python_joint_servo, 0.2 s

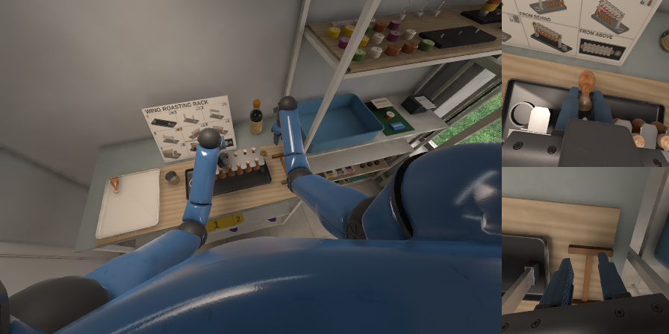R joints 9 31 79 0 -110 155, 602 -299 133, 0 0 -100, 27 -96 0, 36. L joints -25 19 103 -12 -95 21, 590 30 191, 50 0 -87, 0 -100 0, 21. Torso joints 765. Base. Head -14 60. Camera 95 -18 824, 49 -12 -87, -24 -97 0
right.servo_j([0.154, 0.537, 1.372, -0.004, -1.913, 2.709])
right.gripper.move(0.036)
left.servo_j([-0.434, 0.328, 1.804, -0.214, -1.651, 0.364])
left.gripper.move(0.021)
torso.move(0.765)
base.move(0.000, 0.000, 0.000)
head.move(-0.244, 1.047)

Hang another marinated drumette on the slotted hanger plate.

left.servo_j([-0.443, 0.327, 1.804, -0.212, -1.646, 0.367])
left.gripper.move(0.020)
